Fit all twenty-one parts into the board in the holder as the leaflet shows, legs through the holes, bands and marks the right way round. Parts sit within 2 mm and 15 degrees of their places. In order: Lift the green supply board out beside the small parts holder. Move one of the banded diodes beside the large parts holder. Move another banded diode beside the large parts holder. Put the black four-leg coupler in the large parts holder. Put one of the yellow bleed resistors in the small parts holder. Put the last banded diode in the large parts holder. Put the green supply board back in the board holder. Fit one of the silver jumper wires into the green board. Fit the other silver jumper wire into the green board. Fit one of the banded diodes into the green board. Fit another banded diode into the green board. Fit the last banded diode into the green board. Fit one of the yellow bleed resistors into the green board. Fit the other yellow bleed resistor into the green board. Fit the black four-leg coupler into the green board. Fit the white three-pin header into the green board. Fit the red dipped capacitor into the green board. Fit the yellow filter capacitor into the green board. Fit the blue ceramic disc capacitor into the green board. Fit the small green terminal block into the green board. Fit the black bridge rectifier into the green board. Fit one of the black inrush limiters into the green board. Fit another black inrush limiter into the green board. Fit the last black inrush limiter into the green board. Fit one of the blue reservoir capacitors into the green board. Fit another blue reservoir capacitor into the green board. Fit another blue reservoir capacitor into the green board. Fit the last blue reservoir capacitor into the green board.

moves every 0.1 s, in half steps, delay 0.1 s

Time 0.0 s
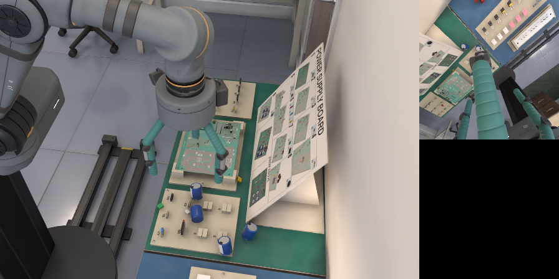C547 R490673394500600500485500401128e432590400

hold
B500504500
B500515500
B500529500
B500542500
B500552500
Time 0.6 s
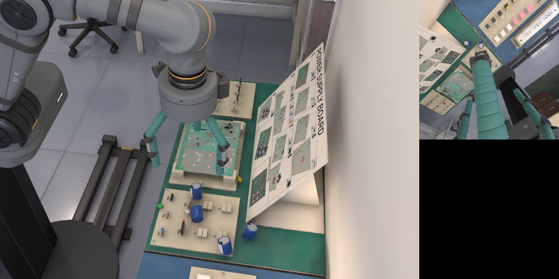C547 R491673402500600501485501401128e433590406

B500557500
B501559500
B501557500
B500551500
B500541501
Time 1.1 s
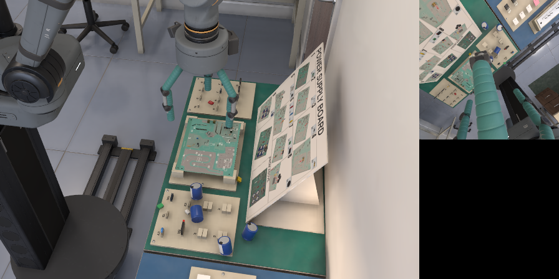C547 R497673434499600500485500401128e438590436

B500529501
B500515500
hold
hold
hold
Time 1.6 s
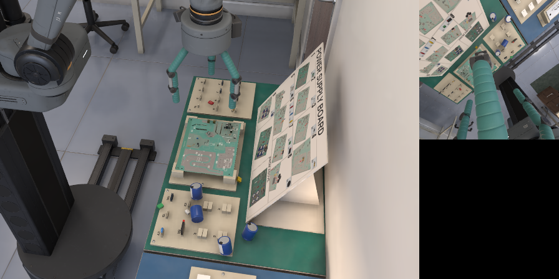C547 R498673445500600500485500401128e440590450

hold
hold
hold
hold
hold
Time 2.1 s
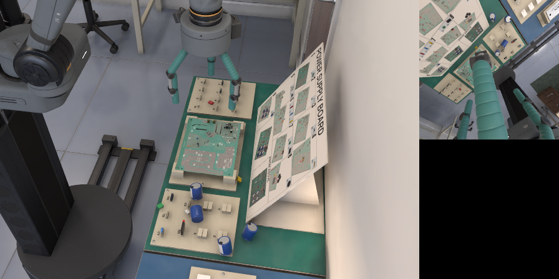C547 R498673444500600500485500401128e440590450

R500500500500498500500
R501500496500494500500
R504500487500488500500e506498501
R505502481500480500500e509496505
R505502481500474500500e511496505
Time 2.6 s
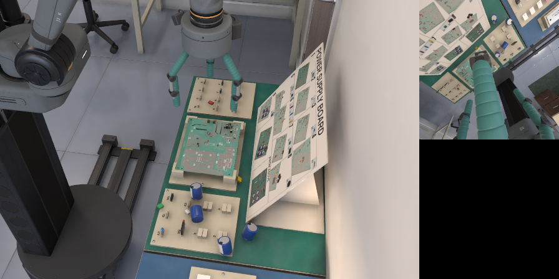C547 R499673442500600500492500400128e441590450

R505502479500470500500e511498507
R503502477498466500500e511496509
R501502478498462500500e510496513
R499502478498462500500e508496515
R495502480498462500500e506496515
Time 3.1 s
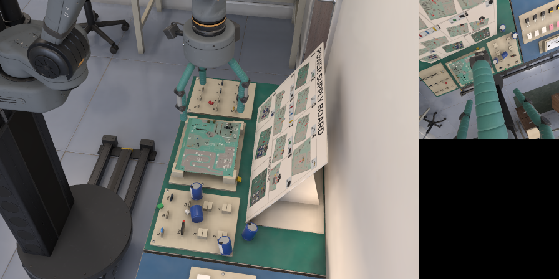C547 R500673436500600500524500403128e443589452

R492502483500464500500e504496518
R490502487500466500500e504496518
R489502491498470500500e502498518
R491502493498476500500e502498516
R491502495498482500500e502498512
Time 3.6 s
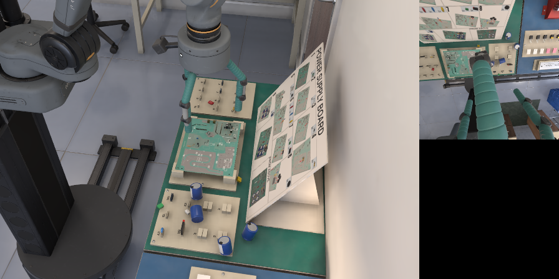C547 R497674433500600500554500416128e444588456

R494500497498488500500e501498508
hold
hold
hold
R500504498
R500514500e502516500
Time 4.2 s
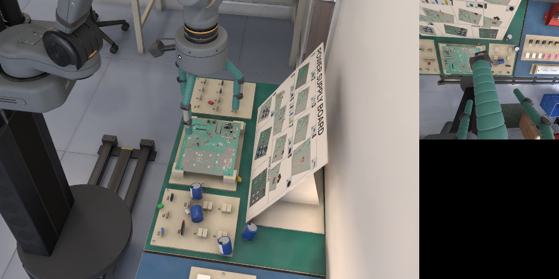C547 R496674432500600500560500420128e444587458

R500530500e502532500
R500542500e502542500
R500552500e504544497
R500550500e502544498
R500544500e502542500
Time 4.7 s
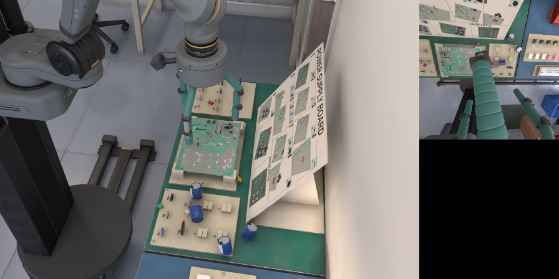C547 R496683432500600500560500420128e445595458

R500542500e502542500
R500542500e502542500
R500540500e500542500
R500538500e500542500
R500536500e500542500
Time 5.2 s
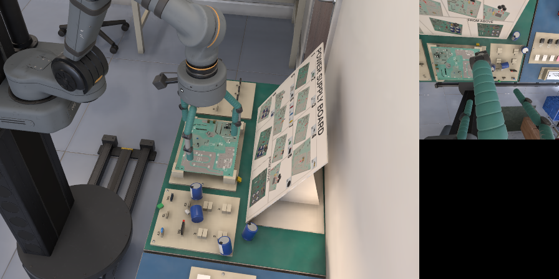C547 R497696432500600500560500420128e445607458

R500528500e498540500
R500514500
R498502500
hold
R500502500
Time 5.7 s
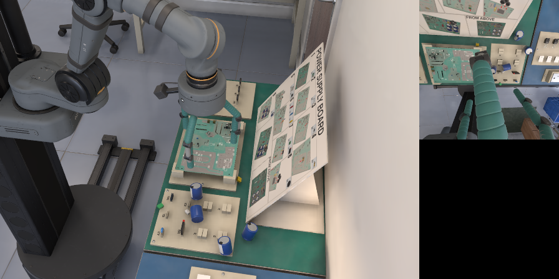C547 R496701432500600500560499420128e444614458

hold
hold
R502500512
R504500526
R508500543
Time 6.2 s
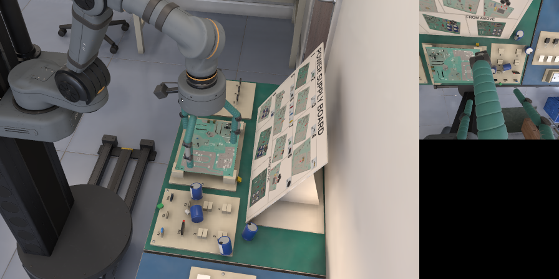C547 R497701433500600500560500420128e444614459

R510500557
R512500571
R514500585502500502500
R515500597
R516500603
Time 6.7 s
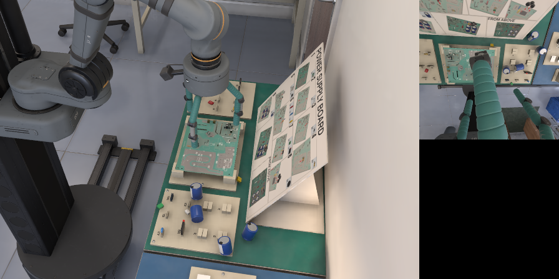C547 R499701450500600500560500420128e444613467

R516500603
R516500603
R516500603
R518500602
R517500597
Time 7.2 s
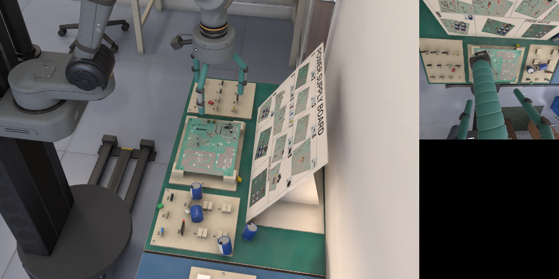C547 R503701479499600500559500420128e445613481

R514500589502500500500
R513500579
R512500571
R511498563
R508500555
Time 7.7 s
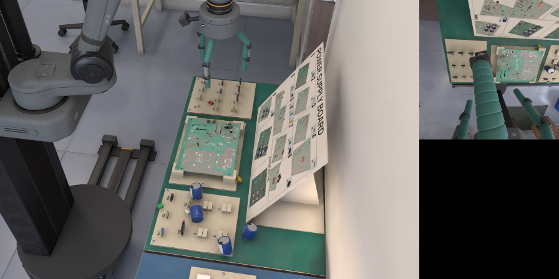C547 R506701502499600500559500420128e450614492

R508500545502500500500
R507502535
R503504524
R502504518
R501502510
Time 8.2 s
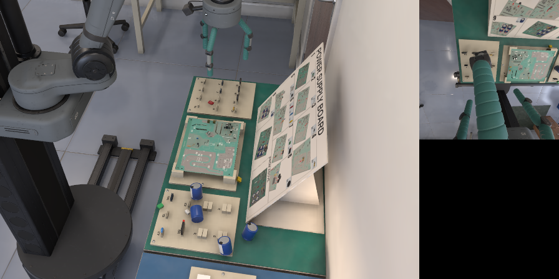C547 R508701514499600500559501419128e452616498

hold
hold
hold
hold
hold
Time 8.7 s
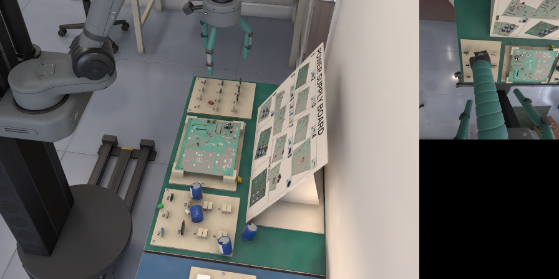C547 R508702515499600501559501420128e452616499

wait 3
R500494500500504500500
R499490496500506500500
R498492488500510500500
R497498476500518500500
R493500463500524500500
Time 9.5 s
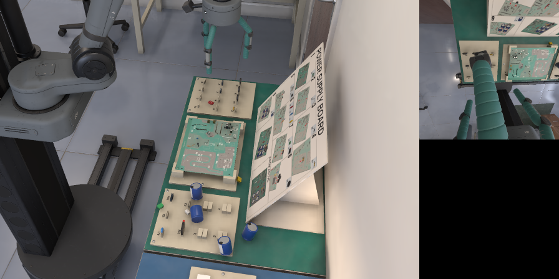C547 R508700514499600501554501416128e452616498

R489500451500526500460
R486500441498530502460
R487498433498532502460
R486500429500532500460
R486500427500534500460
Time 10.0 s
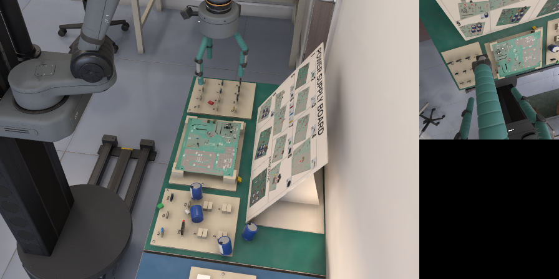C547 R505700498499600501529501404113e448614492

R486500429500534500460
R487504433498532500460
R488522439498530502460
R489544447498528502460
R493562463498522500460
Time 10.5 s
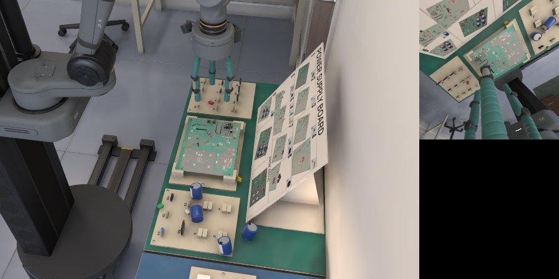C547 R502703480499600501498501400068e445613484

R495570478500514500460
R497570490500508500465
R499562494498506498500
R500552498498504498500
R500546500500504500500
